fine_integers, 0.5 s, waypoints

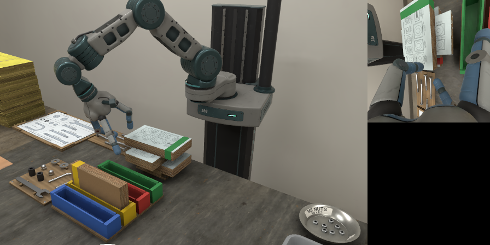R 457 -209 146, -43 34 -83, 36 -79 -51, 41, tips 0 -30 158, 124 0 138, 0 30 158, -124 0 138. Base. Camera 1273 377 620, -83 -36 -41, -40 91 1
45691,-20856,14592,-25554,-6456,4816,4064,0,-2978,15774,12442,0,13776,0,2987,15754,-12374,0,13841,0,0,0

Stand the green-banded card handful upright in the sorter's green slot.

37568,-21203,13834,-24320,-346,505,4027,0,-2987,15779,12484,0,13789,0,2928,15745,-12350,0,13871,10,0,2
